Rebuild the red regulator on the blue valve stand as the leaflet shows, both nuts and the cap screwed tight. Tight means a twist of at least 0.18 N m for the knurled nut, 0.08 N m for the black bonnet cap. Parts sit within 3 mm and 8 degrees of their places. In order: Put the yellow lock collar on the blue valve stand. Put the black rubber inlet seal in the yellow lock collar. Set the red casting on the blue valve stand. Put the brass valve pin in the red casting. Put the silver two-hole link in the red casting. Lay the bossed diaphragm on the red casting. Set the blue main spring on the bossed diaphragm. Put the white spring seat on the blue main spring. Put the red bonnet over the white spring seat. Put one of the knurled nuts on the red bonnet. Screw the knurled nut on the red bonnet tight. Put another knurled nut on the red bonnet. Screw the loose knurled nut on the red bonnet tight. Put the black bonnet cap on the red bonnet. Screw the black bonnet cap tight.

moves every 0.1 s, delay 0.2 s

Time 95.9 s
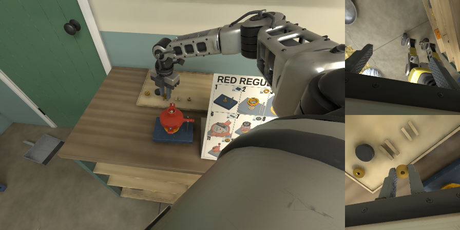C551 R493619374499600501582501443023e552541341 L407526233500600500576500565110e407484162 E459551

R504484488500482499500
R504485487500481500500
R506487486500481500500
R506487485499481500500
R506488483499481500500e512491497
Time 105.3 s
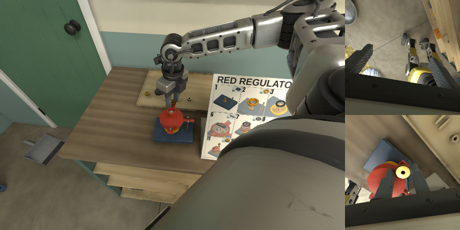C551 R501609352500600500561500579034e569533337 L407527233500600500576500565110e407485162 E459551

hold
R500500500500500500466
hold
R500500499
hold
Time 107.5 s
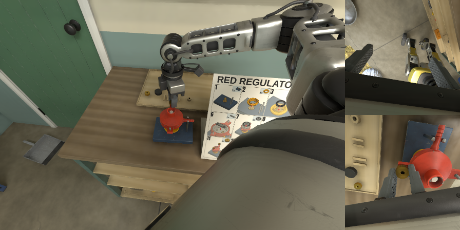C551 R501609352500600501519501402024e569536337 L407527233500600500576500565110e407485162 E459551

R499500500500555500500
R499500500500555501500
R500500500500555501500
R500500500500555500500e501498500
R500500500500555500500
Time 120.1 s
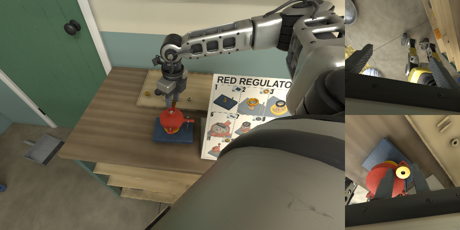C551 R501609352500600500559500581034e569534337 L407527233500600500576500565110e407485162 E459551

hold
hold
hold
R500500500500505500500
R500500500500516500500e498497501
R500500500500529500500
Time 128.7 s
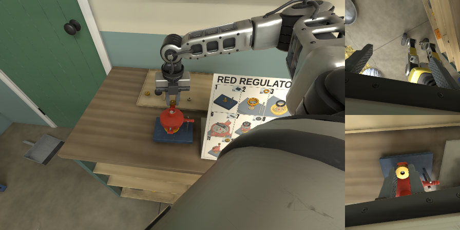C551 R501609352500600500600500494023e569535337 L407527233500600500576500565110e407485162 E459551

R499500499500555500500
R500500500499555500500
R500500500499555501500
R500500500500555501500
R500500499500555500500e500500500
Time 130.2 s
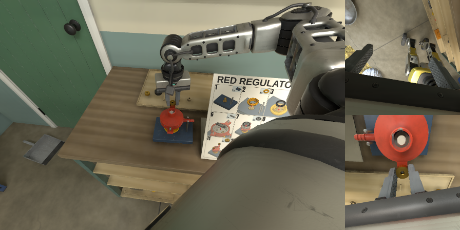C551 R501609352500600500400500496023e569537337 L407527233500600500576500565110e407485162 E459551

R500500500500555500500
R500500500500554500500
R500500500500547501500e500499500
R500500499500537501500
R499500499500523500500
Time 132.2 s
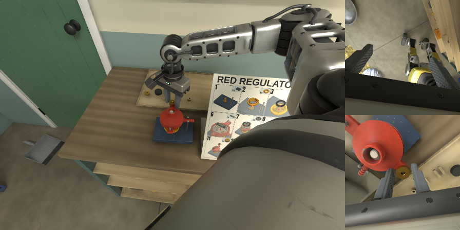C551 R501609352500600500416500554034e569537337 L407527233500600500576500565110e407485162 E459551

R499499500500473501500
R499500500500487501500
R500500500500496500500
hold
hold
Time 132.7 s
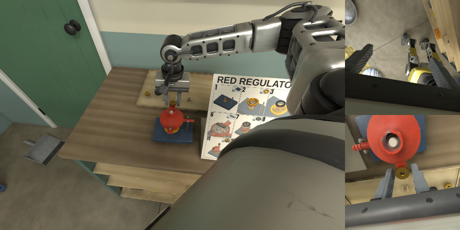C551 R501609352499600500400499506034e569536337 L407527233500600500576500565110e407485162 E459551

R500500500500501500466
hold
hold
hold
R500500500500503500500
R500500500500512500500
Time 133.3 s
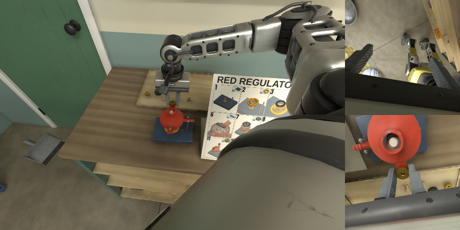C551 R501609352500600500400500506024e569536337 L407527233500600500576500565110e407485162 E459551

R499500500500524500500
R499500500500534500500
R500500500500537500500
R500500500500533500500
R500499500500525500500
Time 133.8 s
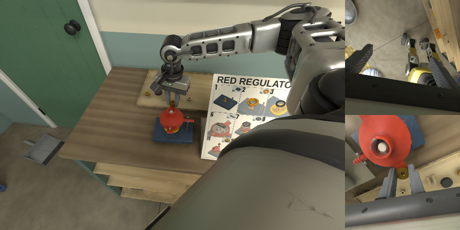C551 R501610352500600500410500543023e569537337 L407527233500600500576500565110e407485162 E459551

R500499500501514500500
hold
hold
hold
hold
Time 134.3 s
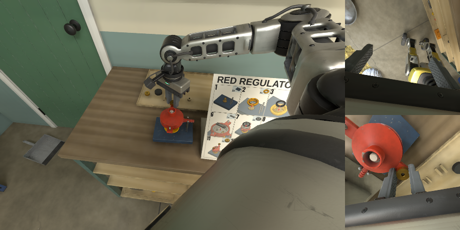C551 R501610352500600500425500566024e569537337 L407527233500600500576500565110e407485162 E459551

hold
R500498500
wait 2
R500498500500506501500
R500498500500510501500
R500498500500508500500
hold
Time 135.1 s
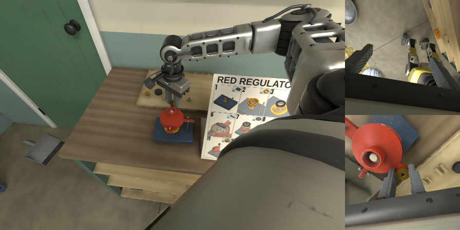C551 R501610352500600501427500568024e569537337 L407527233500600500576500565110e407485162 E459551

hold
R500499500500501500515
R500499500500501500512
hold
hold
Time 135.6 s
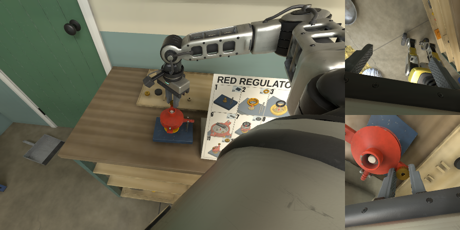C551 R501609352500600501431499572039e569537337 L407527233500600500576500565110e407485162 E459551

hold
hold
R500498500
R500485501
R498473503499501500500
R492474509498506502500
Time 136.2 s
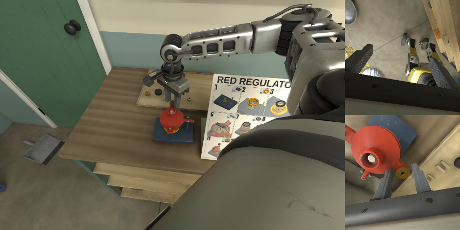C551 R501608352500600500431500573036e569537337 L407527233500600500576500565110e407485162 E459551

R485485517498512503500
R480497524497516504500e482498507
R477507527497518504500
R477511529497519505500
R476512529498519505500
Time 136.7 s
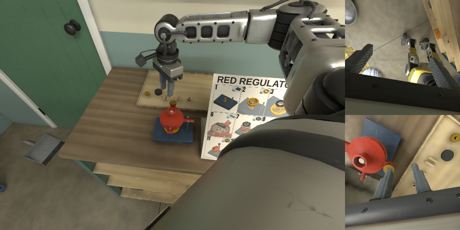C551 R494600360495600497446500584036e566535338 L407527233500600500576500565110e407484162 E459551

R476511529498519505500
R476511529499518506500
R476512530499518506500
R477512530499519506500
R478514527500519506500
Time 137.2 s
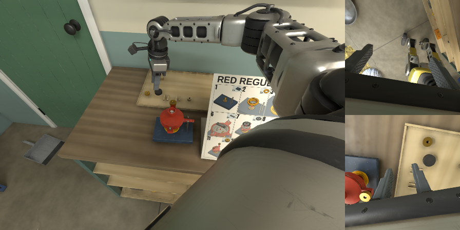C551 R482606376484599496478500598036e552539341 L407526233500600500576500565110e407485162 E459551

R480517525501518505500
R483524521501514504500
R487529517501509503500
R492530510501505502500
R496526505
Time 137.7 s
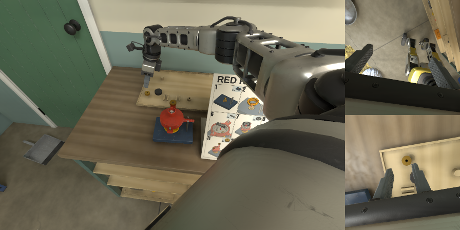C551 R471616389475597501508501600036e538545341 L407526233500600500576500565110e407485162 E459551

R499516502
hold
R500500500
hold
R500501500500499500506
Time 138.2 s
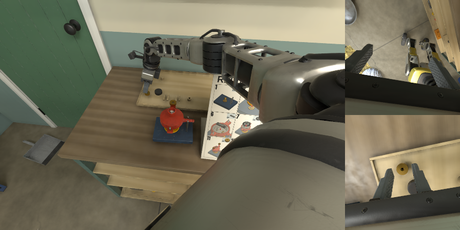C551 R469624391474597503511500599036e530550339 L407526233500600500576500565110e407485162 E459551

R499508499
R498514498500498500500
R498515499
R499513500
R500507500
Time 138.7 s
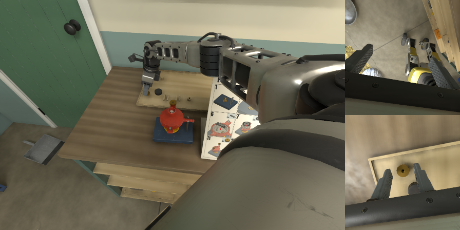C551 R469628391474597502509500600042e529552338 L407526233500600500576500565110e407485162 E459551

R500502500
hold
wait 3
R499501500
hold
hold
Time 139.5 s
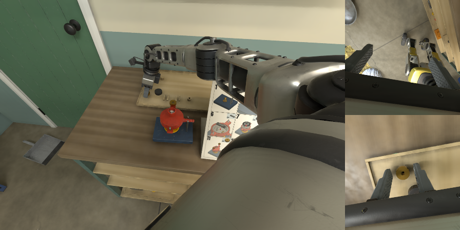C551 R469631391474597502509500600042e526554337 L407526233500600500576500565110e407485162 E459551

hold
R500500500500500500460
R500500500500500499460
R500500500500500499460
R500500500500500500500
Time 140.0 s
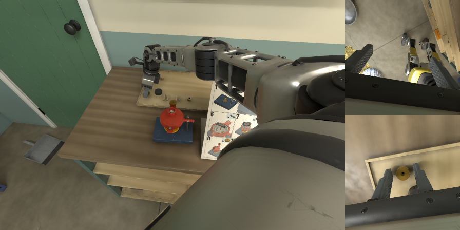C551 R469631391474597502509500600026e526554336 L407526233500600500576500565110e407485162 E459551

hold
hold
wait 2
R500497500
R501486500
R501472499
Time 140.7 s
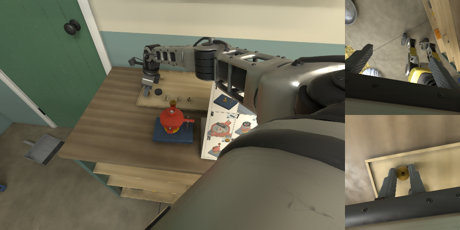C551 R469631390474597502509500600024e525554336 L407526233500600500576500565110e407485162 E459551

R502460495
R505454488500499500500
R509456480499493500500
R511463474499486500500
R513469468499482500500
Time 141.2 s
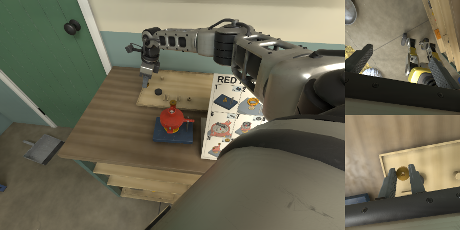C551 R470613387474597503507499600024e537546340 L407527233500600500576500565110e407485162 E459551

R515472463499481500500
R517476459499481500500
R518479458499481500500
R518483458499480500500e527489495
R517486458499480500500
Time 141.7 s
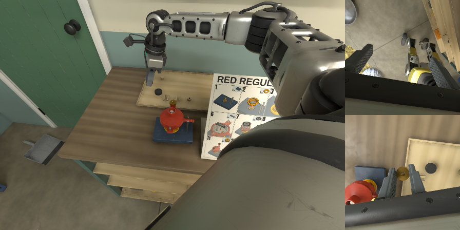C551 R478598369475597494475500597024e555538341 L407526233500600500576500565110e407485162 E459551

R517490458499481500500
R518493459500481500500
R518498459500481500500
R518502458499481500500
R518504458499481500500
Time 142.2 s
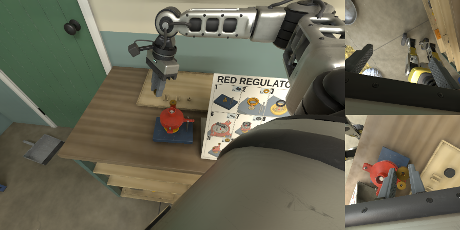C551 R488592347478597486444499583024e568534337 L407526233500600500576500565110e407484162 E459551

R518506460499481499500
R515511465499483499500
R513516472500486500500
R508520482500491500500
R504521491
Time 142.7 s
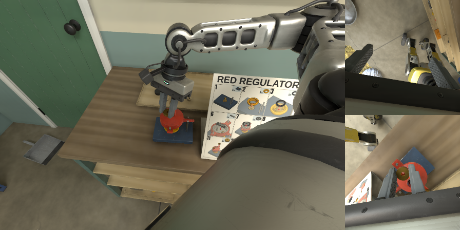C551 R497596326485597479420500560024e576535334 L407526233500600500576500565110e407484162 E459551

R501514497
hold
hold
hold
R499501501
R499503501500500501500
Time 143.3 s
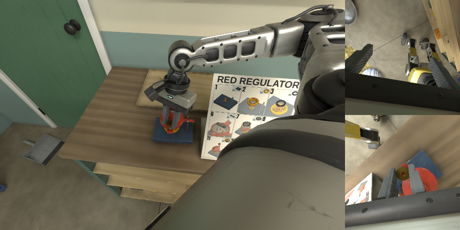C551 R498602322486597479417500555024e577537333 L407526233500600500576500565110e407484162 E459551

R499505501
R500506501
R500506500
R500505500
R500505500
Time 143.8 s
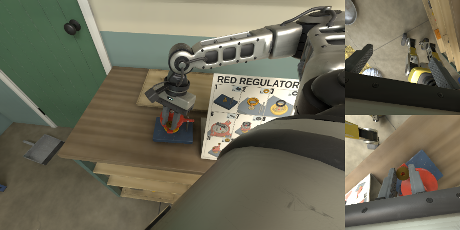C551 R498605323485597478417500556024e577537333 L407526233500600500576500565110e407484162 E459551

R500506500
R500506500
hold
hold
R500500500500500500514
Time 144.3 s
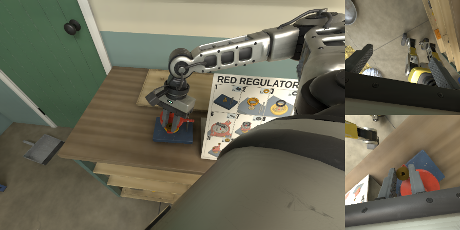C551 R498607323485597478417500555024e576538333 L407526233500600500576500565110e407485162 E459551

R500500500500500500511
hold
hold
R500500500501500499500
R501500502506500496500
R502500503512500492500e487497507
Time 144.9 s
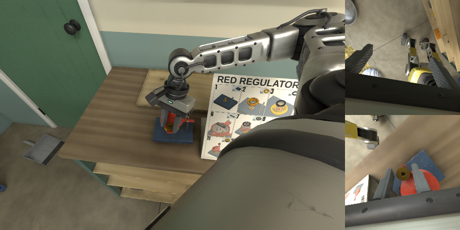C551 R498607323485597478417500555035e576538333 L407526233500600500576500565110e407484162 E459551

R501501502515500490500
R500501502514497491500
R500501501508486495500
R500500500503473499500
R500500500501459500500
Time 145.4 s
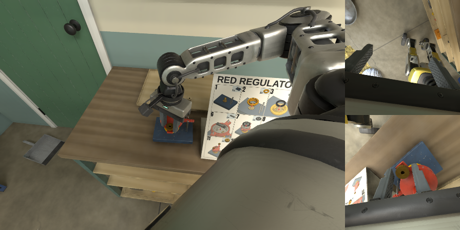C551 R498608324498600497416500554035e569538337 L407527233500600500576500565110e407485162 E459551

R500500500500448500500
R500500500500444500500
R500500500500443500500e499495501
R500500500500443500500
R500500500500443500500
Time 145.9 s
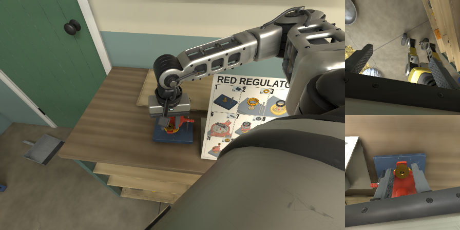C551 R499608324500600500405500470035e568538337 L407527233500600500576500565110e407484162 E459551

R500500500500443500500
R500500500500443500500
R500500499500443500500e499496501
R500500500500443500500
R500500500500443500500
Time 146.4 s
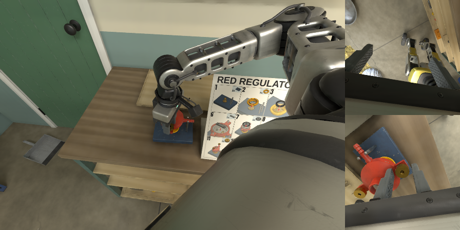C551 R498608324500600500469500405035e567537337 L407527233500600500576500565110e407485162 E459551

R500500500500444500500
R500500500500444500500e499495501
R500500500500443500500
R500500500500443500500
R500500500500443500500
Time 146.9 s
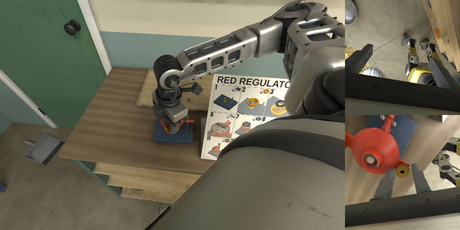C551 R498608324500600500566500425035e567535338 L407527233500600500576500565110e407485162 E459551

R500500500500443500500
R500500500500443500500e498495501
R500500500500443500500
R500499500500443500500
R500500500500443500500
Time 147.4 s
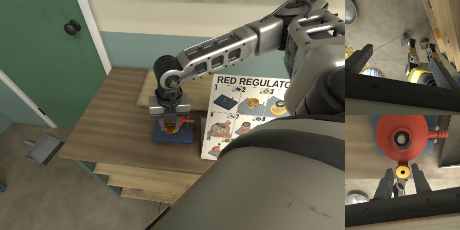C551 R498608324500600500598500521035e566533338 L407527233500600500576500565110e407485162 E459551

R500500500500446500500
R500500501500455500500e497494501
R500500500500466500500
R500500500500482500500
hold
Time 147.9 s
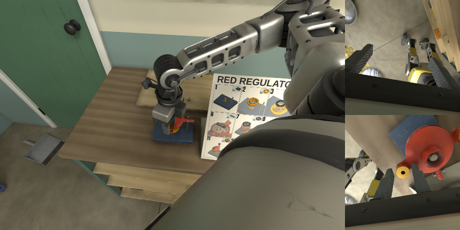C551 R498608324499600500538500593035e566532338 L407527233500600500576500565110e407485162 E459551

hold
R500500500500500500465
hold
hold
hold
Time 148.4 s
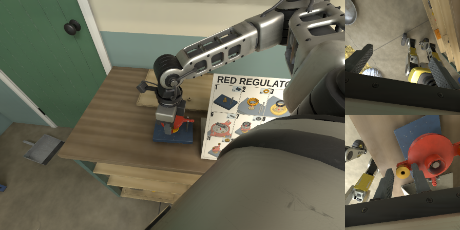C551 R498608324500600500522500598023e566531338 L407527233500600500576500565110e407485162 E459551

hold
R500500500500508500500
R500500500500521500500
R500500500500537499500
R500500500500550499500
R500500500500557500500
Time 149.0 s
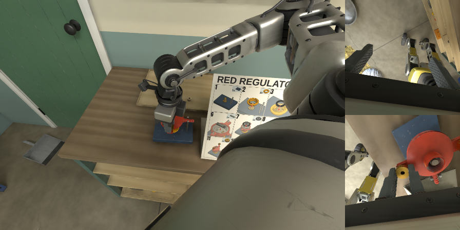C551 R498608324499600500536500593023e566531338 L407527233500600500576500565110e407485162 E459551

R501500499500559500500
R500500499500559500500e501501500
R500500499500559500500
R500500499499559500500
R500500499499559500500
